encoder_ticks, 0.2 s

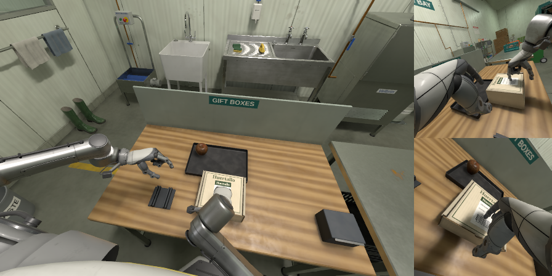R joints 3 2 -63 114 -28 -100 55, 375 31 107, -8 -7 -99, 100 -1 -8, 56, tips 11 2 134, 16 102 136, 7 47 80, -11 44 71. L joints 0 78 -26 122 134 -29 -54, 423 279 208, -2 -57 -82, -62 65 -43, 35, tips 13 -15 134, 16 -86 136, 7 -47 81, -11 -44 72. Torso joints 880. Camera 128 23 779, 66 16 -73, 24 -97 0
2084,2069,1329,3343,1735,905,2676,56,11,2,134,16,102,136,7,47,80,-11,44,71,2051,2939,1757,3432,3570,1717,1431,35,13,-15,134,16,-86,136,7,-47,81,-11,-44,72,880

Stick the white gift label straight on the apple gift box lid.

2088,2061,1335,3354,1738,885,2665,52,11,5,134,16,98,136,7,47,79,-11,44,71,2051,2940,1757,3432,3570,1717,1431,35,13,-16,134,16,-86,135,7,-47,81,-11,-44,72,880
